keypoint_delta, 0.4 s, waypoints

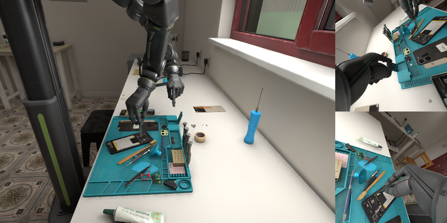R -88 329 567, 1 100 -2, -58 -1 -81, 3, tips 12 31 105, 20 45 106, 5 47 105, -8 35 52, -18 34 47. L 26 338 781, -6 100 -1, -38 -1 92, 0, tips 28 -65 79, 24 -89 104, 5 -33 54, -8 -32 49, -18 -31 46. Base. Camera 1180, 1 45 89, 100 -2 0

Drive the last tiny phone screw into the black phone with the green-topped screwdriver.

R501504499498499497503499504t501504499i500498499m500499500r500500500l500500500 L500500500t500500500i500497498m500500500r500500500l500500500 B500500500
